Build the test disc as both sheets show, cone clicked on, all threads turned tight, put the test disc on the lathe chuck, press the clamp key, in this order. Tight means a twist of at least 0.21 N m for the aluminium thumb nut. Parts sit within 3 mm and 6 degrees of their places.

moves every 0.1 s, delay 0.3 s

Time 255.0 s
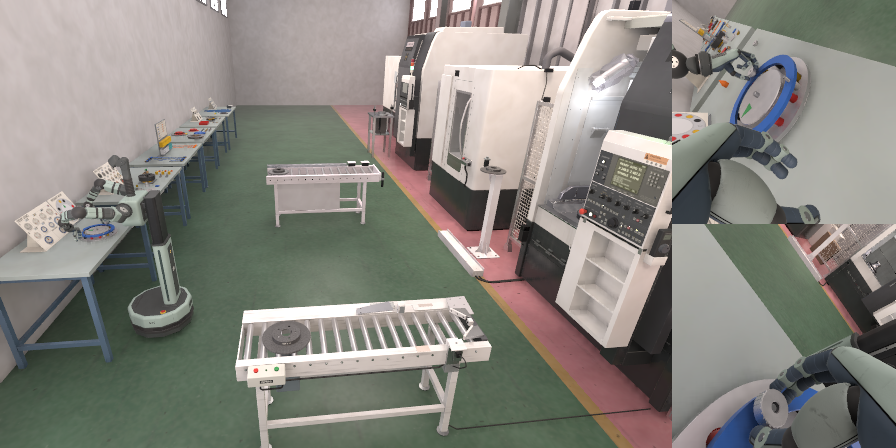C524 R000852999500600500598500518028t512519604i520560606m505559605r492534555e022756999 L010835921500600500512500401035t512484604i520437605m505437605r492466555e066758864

R500500501500506500500t502519494i499490497m500491496r500500497
R500500501500516500500t503522493i499488497m500490496
R501499501500529500500
R501499502500544500500i498488497m499489496r500500498
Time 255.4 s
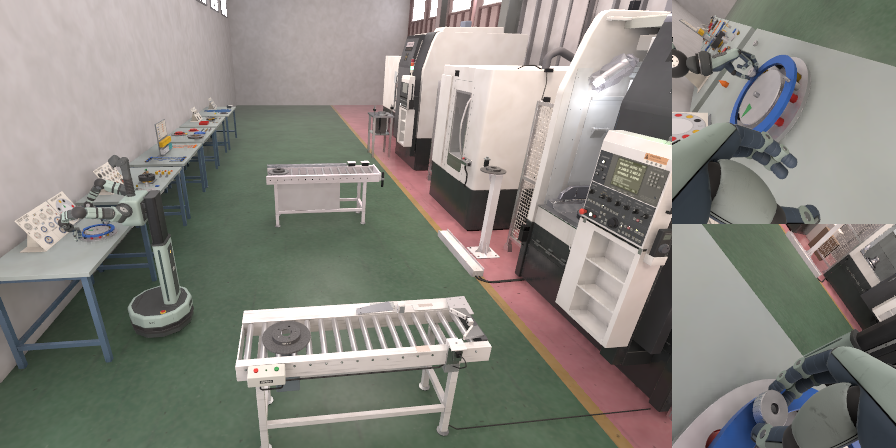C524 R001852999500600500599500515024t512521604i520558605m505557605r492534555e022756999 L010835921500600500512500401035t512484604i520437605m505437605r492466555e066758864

R501499502500553501500t503521493r500500498
R502499501500556501500r500500498
R502499500499557500500
R502499500499557500500r500500498
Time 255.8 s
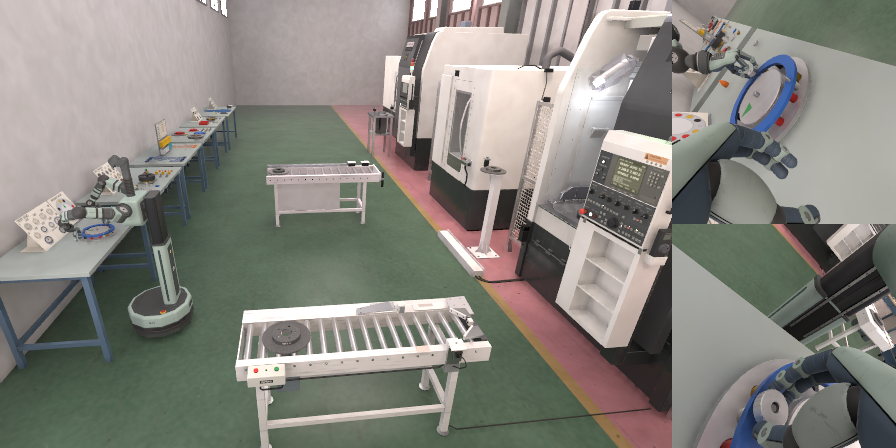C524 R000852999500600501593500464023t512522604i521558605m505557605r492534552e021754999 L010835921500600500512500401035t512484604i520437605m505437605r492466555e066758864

R502499500500557500500e523486540
R502499499500557500500
R502500499500556501500r500501498
R502500499500556501500
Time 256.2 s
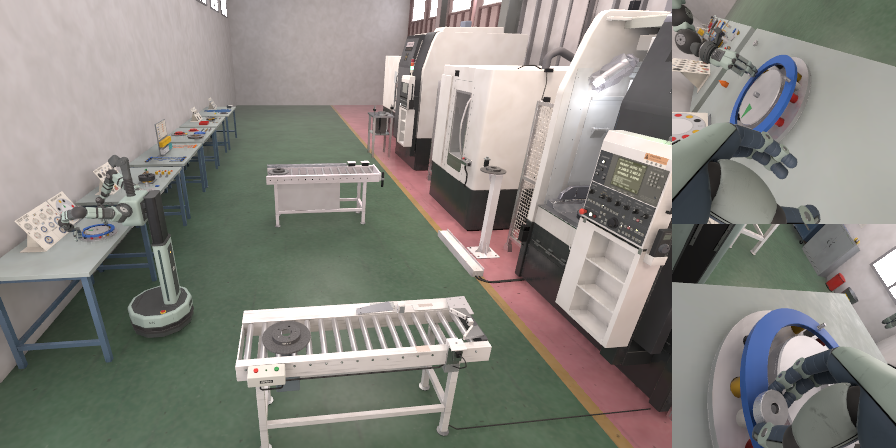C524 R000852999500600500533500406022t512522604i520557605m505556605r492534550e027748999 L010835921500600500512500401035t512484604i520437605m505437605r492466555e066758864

R502500499501557500500
R502500498501557500500
R502500498500553500500m500491497r500501499
R501500499500544500500e495492477
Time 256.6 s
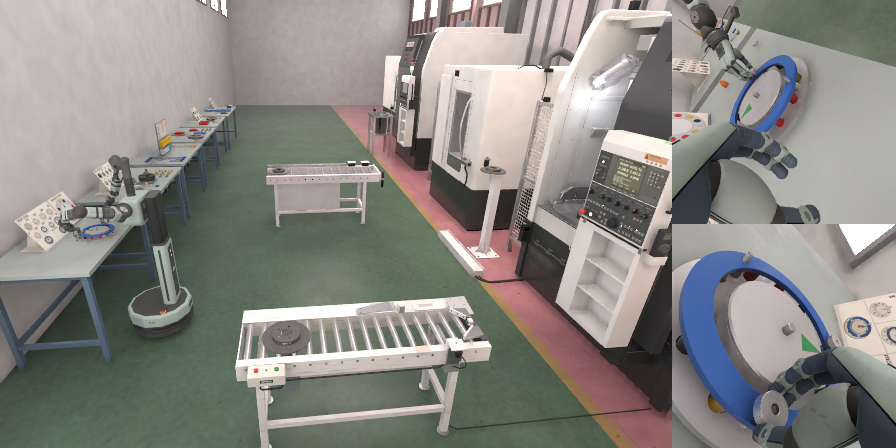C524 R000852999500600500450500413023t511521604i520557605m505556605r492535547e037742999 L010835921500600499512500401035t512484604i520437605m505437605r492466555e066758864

R501500499501538500500
R501500499501536501500t506523493
R501500499501534501500
R501500499501532500500
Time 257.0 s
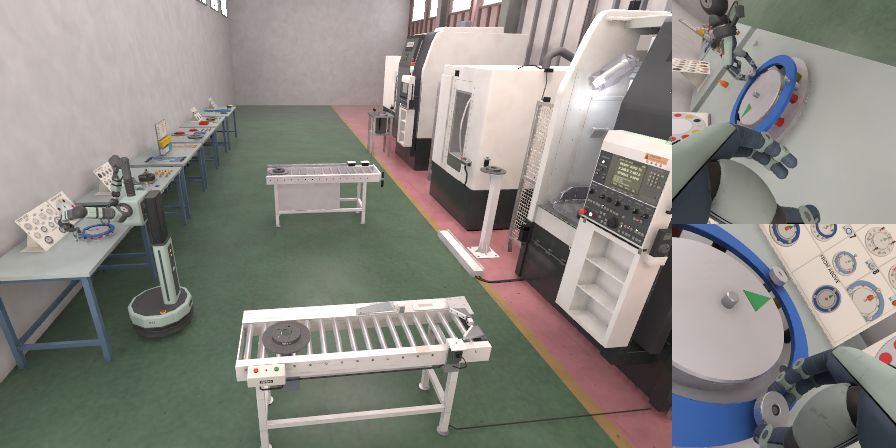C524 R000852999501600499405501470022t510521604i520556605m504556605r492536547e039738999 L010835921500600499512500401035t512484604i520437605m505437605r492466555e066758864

R501500499501532500500
R501500500501535500500e498507440
R501500500501540500500e498510461
R500500500501544500500
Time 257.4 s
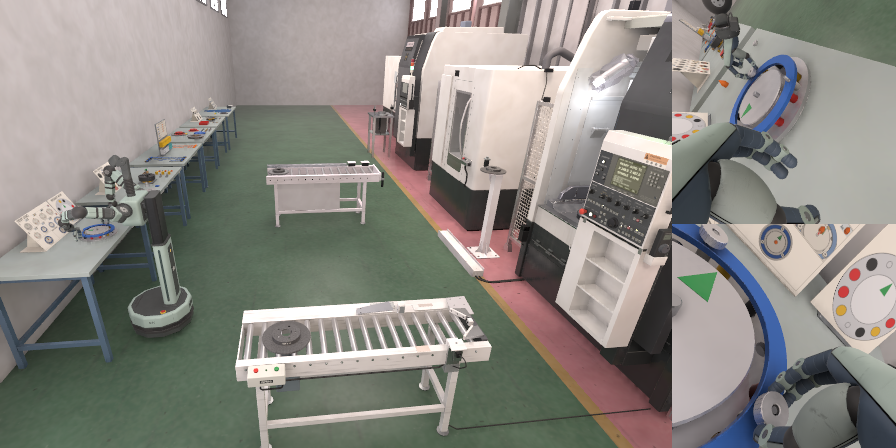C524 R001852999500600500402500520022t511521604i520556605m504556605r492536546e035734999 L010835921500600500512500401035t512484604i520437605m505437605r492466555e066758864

R500500500501550501500t507523492
R500500500501555501500
R500500500501557500500
R500500500500557500500
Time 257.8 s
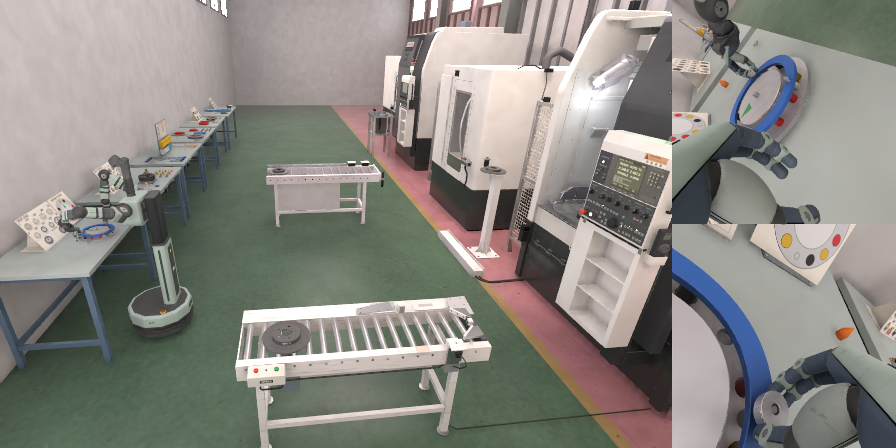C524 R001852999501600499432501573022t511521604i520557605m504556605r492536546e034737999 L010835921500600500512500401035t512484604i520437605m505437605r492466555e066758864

R500499500500557500500
R500499500500556500500
R500500501500547500500t504522493i498488497
R500499501500536499500
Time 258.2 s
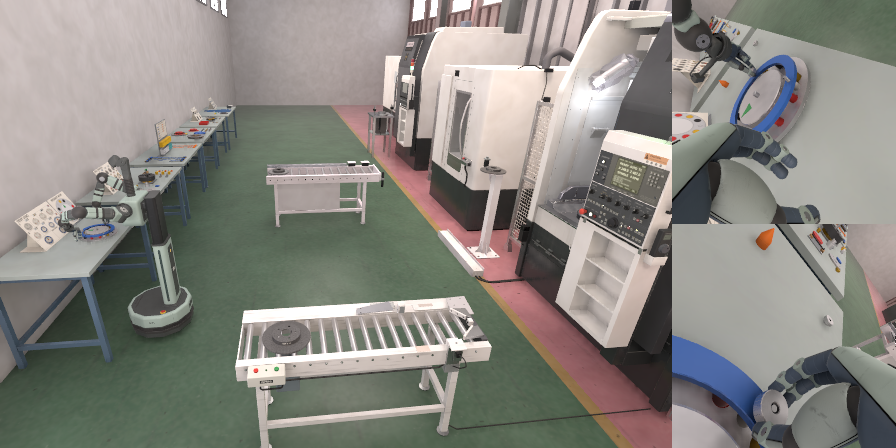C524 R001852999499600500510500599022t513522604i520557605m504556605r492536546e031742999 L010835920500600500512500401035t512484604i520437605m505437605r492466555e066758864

R500499501500521499500
hold
hold
R501499501500498500500t502516495i499490497m500493497
